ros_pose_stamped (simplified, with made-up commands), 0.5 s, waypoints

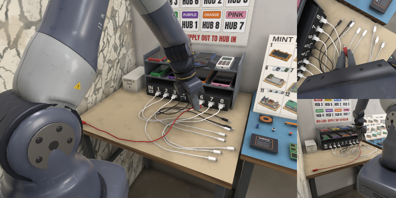R 441 -300 101, 10 -29 -95, -94 -34 1, 10. Base. Camera -161 -204 471, 87 10 -49, 7 -100 -7
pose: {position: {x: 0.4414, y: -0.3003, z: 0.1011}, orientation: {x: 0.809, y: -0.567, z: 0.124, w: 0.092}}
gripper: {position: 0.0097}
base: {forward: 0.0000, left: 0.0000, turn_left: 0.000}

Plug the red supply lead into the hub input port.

pose: {position: {x: 0.5707, y: -0.2050, z: 0.0843}, orientation: {x: 0.922, y: -0.356, z: 0.143, w: 0.055}}
gripper: {position: 0.0000}
